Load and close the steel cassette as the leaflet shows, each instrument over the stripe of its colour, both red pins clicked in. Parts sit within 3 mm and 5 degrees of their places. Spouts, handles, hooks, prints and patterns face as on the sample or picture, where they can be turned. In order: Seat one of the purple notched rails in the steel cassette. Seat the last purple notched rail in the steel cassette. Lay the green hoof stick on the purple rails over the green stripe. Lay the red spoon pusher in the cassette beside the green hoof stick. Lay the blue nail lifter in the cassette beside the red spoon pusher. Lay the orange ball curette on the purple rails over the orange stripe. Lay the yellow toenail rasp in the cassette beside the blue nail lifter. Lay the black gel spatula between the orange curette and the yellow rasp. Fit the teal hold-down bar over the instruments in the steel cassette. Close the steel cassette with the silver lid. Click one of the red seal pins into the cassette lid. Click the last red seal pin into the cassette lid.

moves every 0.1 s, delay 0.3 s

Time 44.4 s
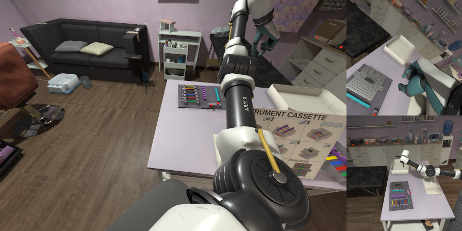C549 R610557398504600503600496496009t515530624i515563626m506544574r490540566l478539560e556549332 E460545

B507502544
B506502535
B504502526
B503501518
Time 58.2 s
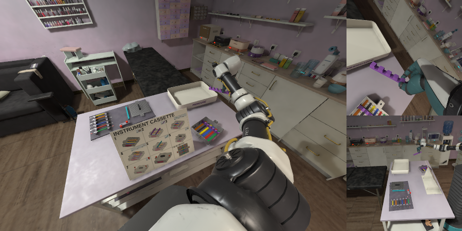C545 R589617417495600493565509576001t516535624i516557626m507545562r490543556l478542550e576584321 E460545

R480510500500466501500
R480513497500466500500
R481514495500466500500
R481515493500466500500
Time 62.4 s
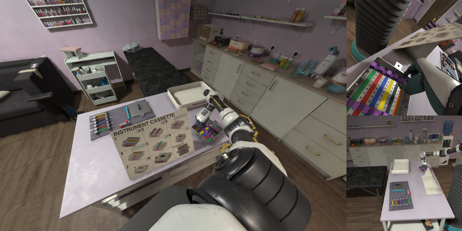C545 R551666377500600500420500440001t516535624i516557626m507545562r490543556l478542550e568601317 E460545

R500500500
R499504499
R499505498
R499505497
R500503497
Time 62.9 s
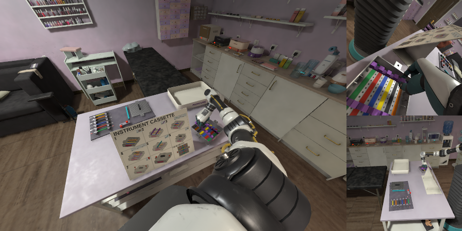C545 R551666377497600501420498439001t516535624i516557626m507545562r490543556l478542550e567601318 E460545

R501502496
R501503496
R500505497
R499507498
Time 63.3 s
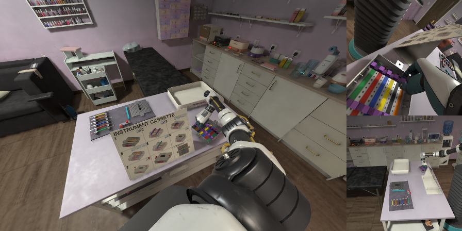C545 R551669377496600501421497439001t516535624i516557626m507545562r490543556l478542550e565602318 E460545

R499507499
R498507499
R498506499
hold
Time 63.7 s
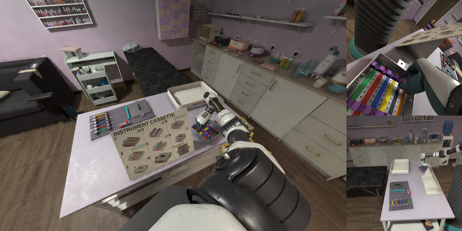C545 R551672377496600501421497439001t516535624i516557626m507545562r490543556l478542550e563603318 E460545

R498500498
hold
Rt500509497
hold
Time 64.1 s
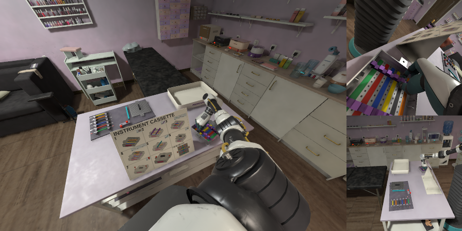C545 R551675377496600501421497439001t516535624i516557626m507545562r490543556l478542550e559603320 E460545

hold
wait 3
R499501498
R499503498t500508498i501493497
R499502498t500502499i500497499
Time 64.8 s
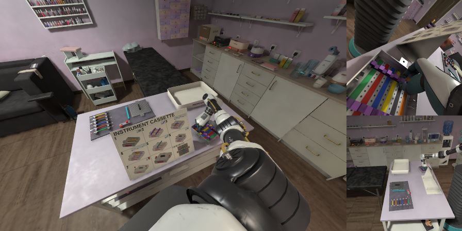C545 R551675377496600501421498439002t516535624i516557626m507545562r490543556l478542550e559603320 E460545

Rt500499500i500501500
R499498498t500497500i500503500
Rt500495500i500505500
hold
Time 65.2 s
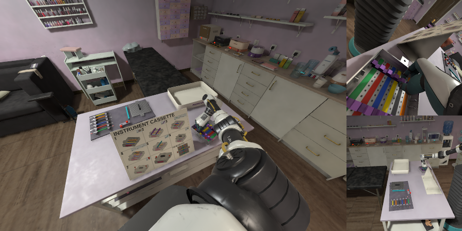C545 R551677377496600501421497439002t516534624i516558626m507545562r490543556l478542550e558603321 E460545

Rt500499500i499504500m500500502r500499501l500499501
Ri499502500m500497504r500500503l501497503
R499496497t499500500m500499505r500499504l500499504
R499491497m500499508r500497505l500499503
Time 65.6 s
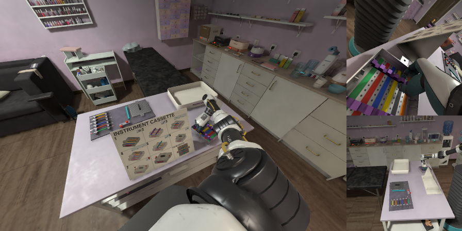C545 R551677377496600501421497439009t516530624i516562626m507545562r490543556l478542550e557603321 E460545

R499485497r500498506l501499505
R499476497m500500505l501499504
R498467497500502500500i500498500m499500503r500500504l501500504
R494457501501506500500t500505499i500494498r500500501
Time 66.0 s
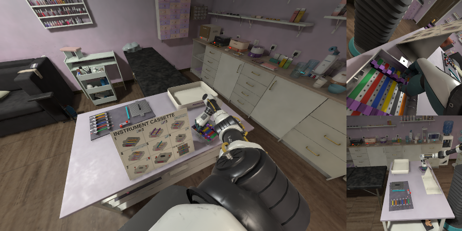C545 R551675377496600501421498439009t515530624i515564626m507543570r490540561l478540555e558603321 E460545

R489451506501512499500t500499500i500499500r500500501
R484450516501520499500t500504499i500496499
R482453525500527499500t501507498i501494498m500500497r500500497l500500498
R481460529500532499500t501509498i501491497
